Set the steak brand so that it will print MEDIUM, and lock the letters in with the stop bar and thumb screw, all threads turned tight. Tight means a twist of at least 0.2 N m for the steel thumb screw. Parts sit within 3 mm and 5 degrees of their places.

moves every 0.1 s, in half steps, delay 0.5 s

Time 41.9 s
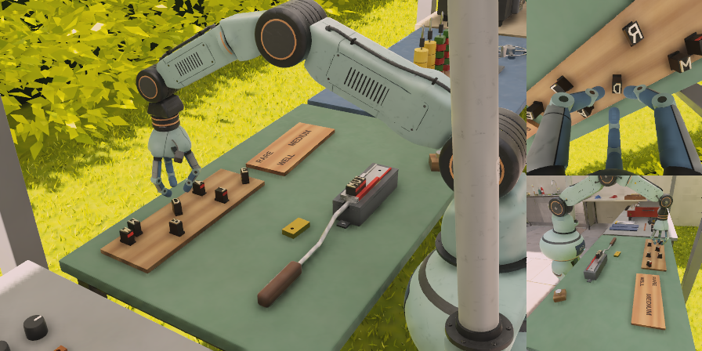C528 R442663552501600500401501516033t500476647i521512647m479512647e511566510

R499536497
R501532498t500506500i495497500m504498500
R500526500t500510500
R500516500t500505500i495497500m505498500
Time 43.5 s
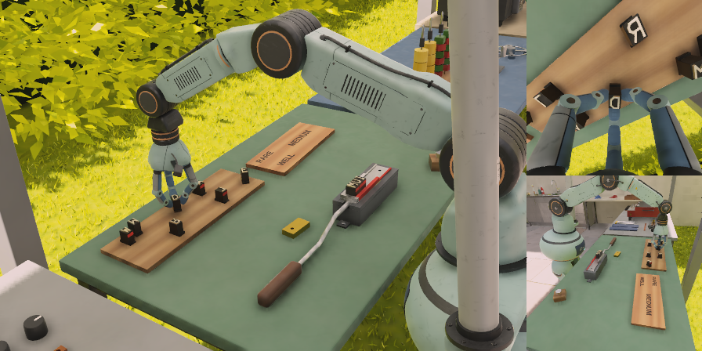C528 R441669552500600500401500517017t500484646i515510646m486508645e509572511

R594482509511548535500
R594486509508552532500i485489491m512494494
R594488509504554528500
R594490509495556522500
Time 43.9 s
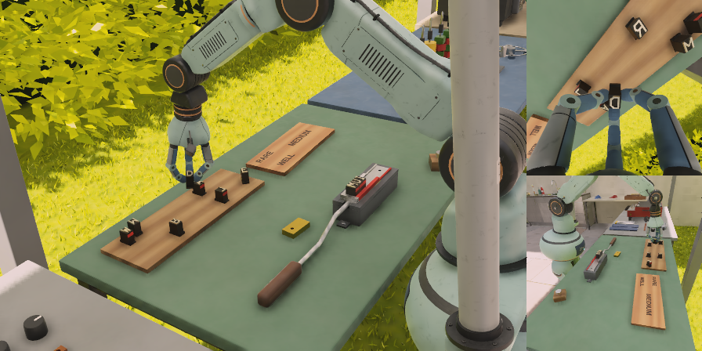C528 R454655554487599509410485540016t500484646i515509646m487508645e520551508

R592492512489556517500
R592496514486558514500
R594498513485558511500
R594498513485558511500
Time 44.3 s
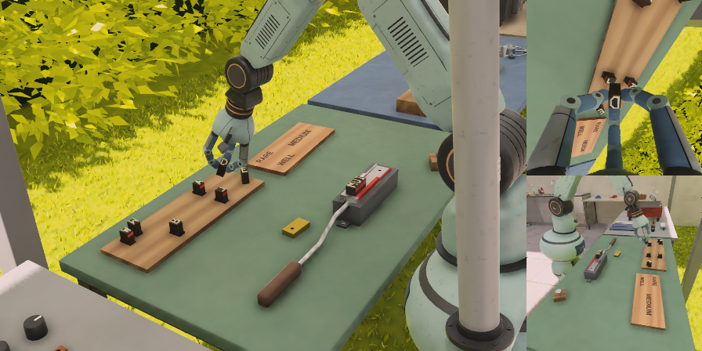C528 R473651557469592526438460568016t500484646i515509646m487508645e538532502

R594498513486560512500i486488491
R594502513486558512500
R594504513486558512500
R595504516485558509500
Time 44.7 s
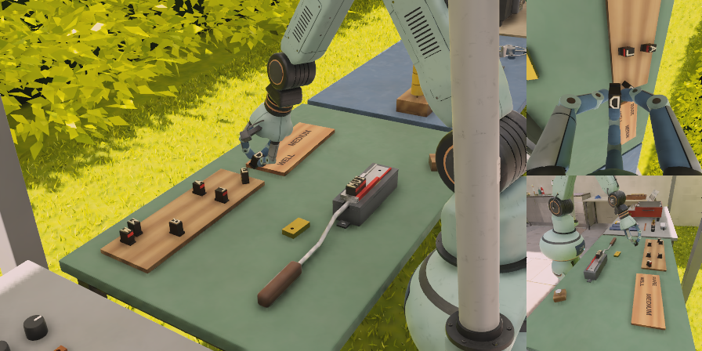C528 R493649560470590532478461589016t500484646i515509646m487508645e548526499

R593506515482556506500
R596510514476556501500
R593512515470554498500
R594514518467552497500
